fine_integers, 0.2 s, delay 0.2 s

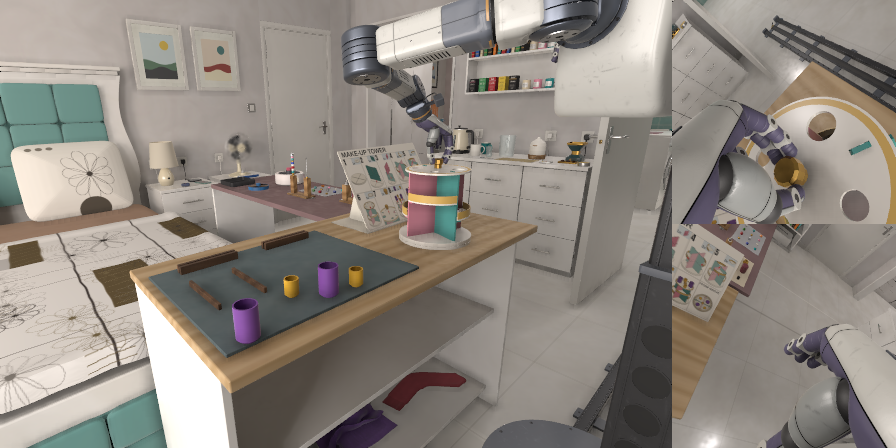R 369 -389 542, 0 0 -100, 100 0 0, 96, tips 15 -12 123, 21 106 124, 4 106 125, -13 107 122, -28 104 102. L 505 21 251, 0 1 -100, 7 100 1, 26, tips 14 -27 124, 24 -68 125, 6 -68 125, -10 -40 66, -21 -39 59. Base. Camera -324 876 403, 82 -49 -29, -51 -86 -3
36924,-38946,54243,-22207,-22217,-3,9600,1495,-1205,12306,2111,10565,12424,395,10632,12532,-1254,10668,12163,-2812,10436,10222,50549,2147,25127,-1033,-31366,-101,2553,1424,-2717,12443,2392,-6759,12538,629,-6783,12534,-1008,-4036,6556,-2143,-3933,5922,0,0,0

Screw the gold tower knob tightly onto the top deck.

37003,-38984,54238,-22205,-22221,3,9600,1492,-1201,12307,2112,10562,12425,393,10631,12533,-1256,10666,12164,-2813,10435,10223,50638,2088,25127,-611,-31403,-28,800,1724,-4517,11843,2252,-5781,12248,552,-5784,12141,-1003,-4029,6027,-2043,-4037,5491,-2,5,3
